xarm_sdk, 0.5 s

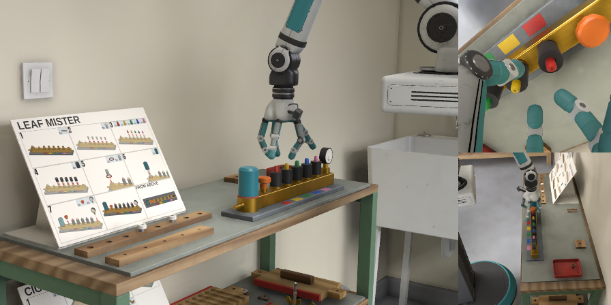R 480 -36 152, 0 0 -100, 98 -18 0, 44, tips 0 -30 147, 109 -36 132, 18 24 147, -17 24 147, -109 -35 133. Camera -163 1670 441, 42 -89 -16, -90 -43 1
arm.set_servo_cartesian([480.3, -36.0, 152.5, 179.8, 0.0, 79.6])
arm.set_gripper_position(234)
arm.move_thumb(0.0, -29.8, 146.6)
arm.move_index(109.0, -35.5, 132.5)
arm.move_middle(17.6, 23.9, 146.8)
arm.move_ring(-17.2, 24.4, 146.5)
arm.move_little(-109.1, -35.4, 132.7)

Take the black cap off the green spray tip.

arm.set_servo_cartesian([461.6, -120.9, 146.5, 180.0, 0.0, 79.6])
arm.move_thumb(0.0, -30.1, 146.1)
arm.move_index(113.0, -36.5, 129.5)
arm.move_middle(17.6, 23.7, 146.8)
arm.move_ring(-17.0, 24.4, 146.4)
arm.move_little(-112.3, -36.0, 129.5)
